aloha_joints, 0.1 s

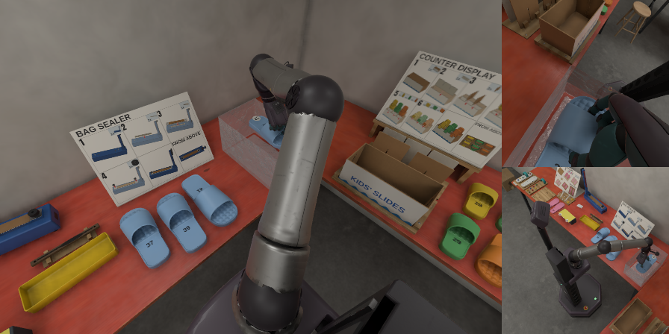R joints 60 47 34 64 140 -86 -21, 456 -440 984, 36 -19 -91, -93 -1 -37, 36, tips 15 13 124, 16 83 125, 7 45 62, -10 43 56, -22 42 51. Torso joints 642. Base. Head -42 48. Camera 1 99 1527, 50 -45 -74, -67 -74 0
[1.045, 0.818, 0.591, 1.113, 2.439, -1.497, -0.374, 0.38, 0.015, 0.013, 0.124, 0.016, 0.083, 0.125, 0.007, 0.045, 0.062, -0.010, 0.043, 0.056, -0.022, 0.042, 0.051, 0.642, 0.000, 0.000, 0.000, -0.732, 0.837]

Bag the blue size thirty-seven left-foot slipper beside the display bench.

[1.049, 0.886, 0.571, 1.159, 2.408, -1.395, -0.335, 0.22, 0.016, 0.024, 0.123, 0.016, 0.073, 0.125, 0.007, 0.045, 0.063, -0.011, 0.043, 0.056, -0.021, 0.042, 0.051, 0.642, 0.000, 0.000, 0.000, -0.731, 0.837]
